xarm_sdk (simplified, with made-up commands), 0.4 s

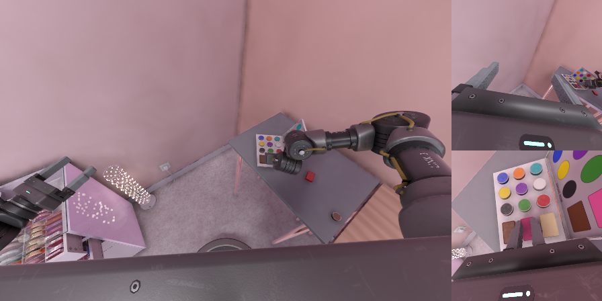R 539 -260 40, 66 -10 -75, -14 -99 0, 17. L 394 435 254, 91 -41 -7, -40 -91 9, 110. Camera 127 -5 648, 61 -3 -80, -6 -100 0
right.set_servo_cartesian([538.5, -260.0, 40.4, 179.8, -41.5, -8.1])
right.set_gripper_position(134)
left.set_servo_cartesian([393.7, 434.6, 254.4, 129.7, -83.5, 26.2])
left.set_gripper_position(850)

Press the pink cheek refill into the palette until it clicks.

right.set_servo_cartesian([518.0, -240.7, 100.7, 179.8, -41.7, 3.9])
right.set_gripper_position(573)
left.set_servo_cartesian([392.0, 435.3, 254.8, 128.7, -83.6, 27.1])
